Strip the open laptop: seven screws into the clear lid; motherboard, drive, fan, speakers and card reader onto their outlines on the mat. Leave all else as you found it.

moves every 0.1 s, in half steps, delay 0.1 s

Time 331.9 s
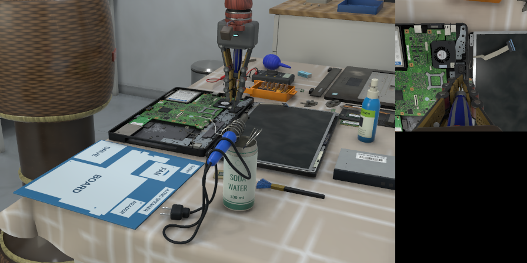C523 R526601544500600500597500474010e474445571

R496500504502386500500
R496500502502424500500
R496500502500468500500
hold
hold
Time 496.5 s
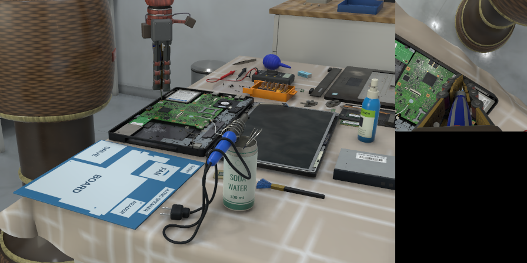C523 R478604569500600500469500595010e467431574

R498500502500384500500
R498500500500380500500
R498500500500380500500
R498500500500378500500
R498500502500378500500
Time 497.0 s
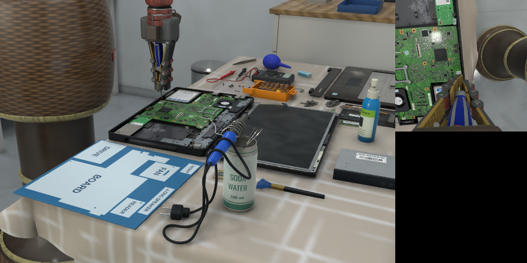C523 R478604569500600500403501524010e469431574

R498500502500378500500
R500500502500378500500
R498500502500378500500
R500500502500380500500
R498500504500380500500
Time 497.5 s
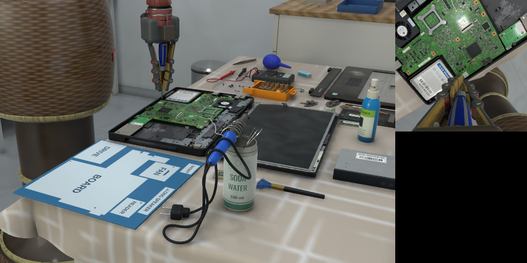C523 R478604569501600500424500435010e468431574

R498500504500380502500
R498500504500378500500
R498500504500378500500
R498500504500378500500
R498500504500380500500
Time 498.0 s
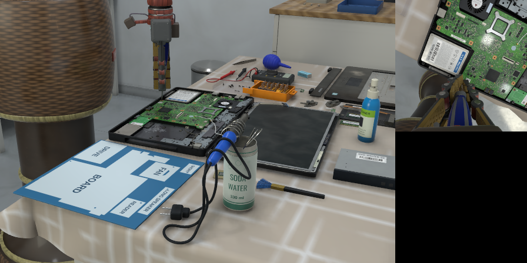C523 R479604569500600500518500402010e468431575

R496500504500380500500
R496500504500380500500
R496500504500378500500
R496500502500378500500
R496500502500378500500
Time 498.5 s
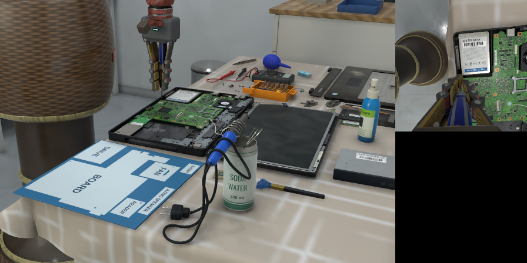C523 R479604569500600499594500467010e468431575

R496500502500380500500
R496500502500386500500
R496500502500426500500
R496500502500468500500
hold
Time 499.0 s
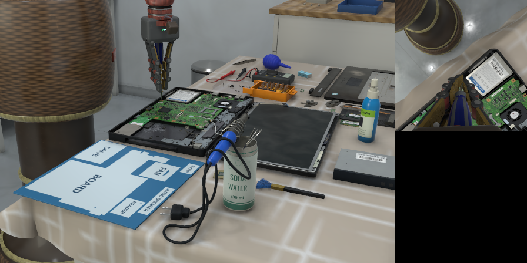C523 R478604570500600499588500548010e468431575

hold
R498496500
R498494500500508500500
R500494502500542500500
R500496502500582500500
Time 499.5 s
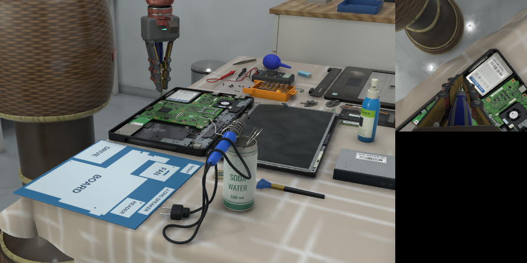C523 R478603569500600500589500545010e468431575

R500498502500606500500
R498498500500610500500
R500498500498610500500
R500498500498608500500
R498498500500608500500
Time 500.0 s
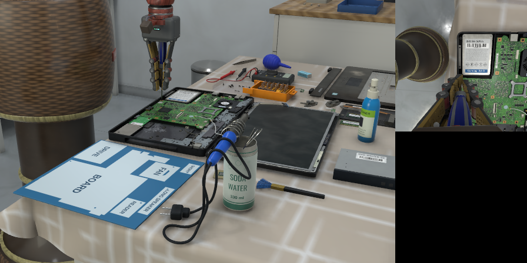C523 R479603569500600499590500457010e468431575

R498498500500610500500
R498498500500610500500
R498498500500608500500
R496496500500608500500
R496496500498610500500
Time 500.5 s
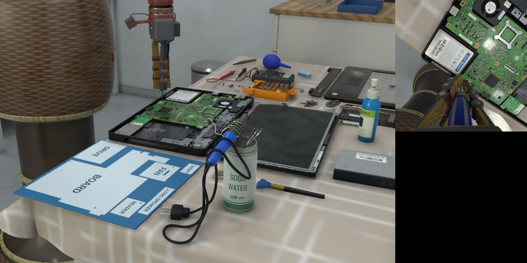C523 R479603569500600500516500401010e469431574

R496498500498610500500
R496498500500608500500
R496498500500608500500
R498498500500610500500
R496498502498610500500
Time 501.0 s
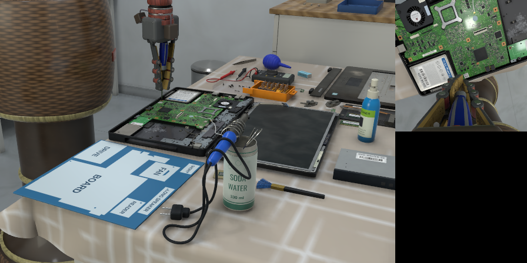C523 R478603569500600500428500431010e469431574

R496496502498610500500
R496496502498608500500
R498496502500608500500
R496498502500608500500
R498498502498610498500
